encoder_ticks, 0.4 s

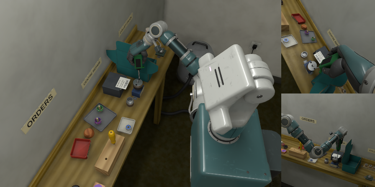R joints -15 46 51 91 69 -87 -45, 346 -569 255, -2 -3 -100, 97 25 -3, 35, tips 16 22 124, 21 73 125, 4 72 125, -12 71 121, -28 69 109. Torso joints 915. Base. Camera 221 311 1185, 8 -59 -81, -99 -12 0
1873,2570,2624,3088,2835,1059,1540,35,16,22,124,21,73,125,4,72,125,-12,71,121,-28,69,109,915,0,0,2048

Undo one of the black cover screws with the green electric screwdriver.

1873,2566,2620,3081,2833,1062,1533,21,18,65,105,20,47,117,5,56,119,-12,66,120,-28,68,109,915,0,0,2048
